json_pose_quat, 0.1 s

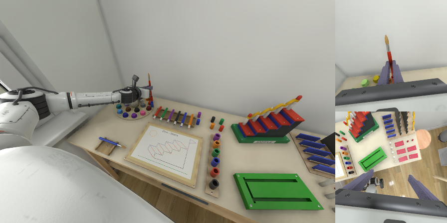R 329 -419 1107, 17 -4 -98, -26 -97 0, 128. L 669 465 877, 92 17 -35, 18 -98 0, 11. Base. Head 29 43. Camera 143 40 1279, 64 35 -68, 48 -88 0
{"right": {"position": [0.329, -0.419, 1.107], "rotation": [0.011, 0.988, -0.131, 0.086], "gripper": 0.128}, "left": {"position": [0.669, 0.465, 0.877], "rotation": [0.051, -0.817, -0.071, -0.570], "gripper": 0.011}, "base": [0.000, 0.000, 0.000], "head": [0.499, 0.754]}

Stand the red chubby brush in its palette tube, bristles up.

{"right": {"position": [0.328, -0.419, 1.107]}, "left": {"position": [0.669, 0.465, 0.868], "gripper": 0.000}, "base": [0.000, 0.000, -0.001], "head": [0.497, 0.754]}
